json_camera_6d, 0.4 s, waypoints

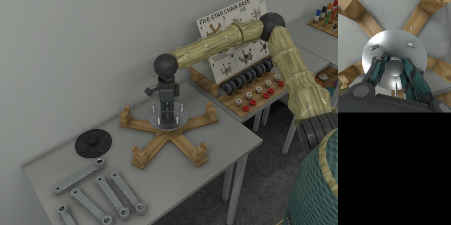R -6 -5 1294, 3 71 71, 2 -71 71, 42. Camera 1033, -4 -70 -71
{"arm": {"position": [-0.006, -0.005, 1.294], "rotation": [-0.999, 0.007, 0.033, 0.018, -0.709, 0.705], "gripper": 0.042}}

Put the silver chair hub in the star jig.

{"arm": {"position": [-0.006, 0.000, 1.298], "rotation": [-0.999, 0.006, 0.032, 0.018, -0.707, 0.707], "gripper": 0.033}}
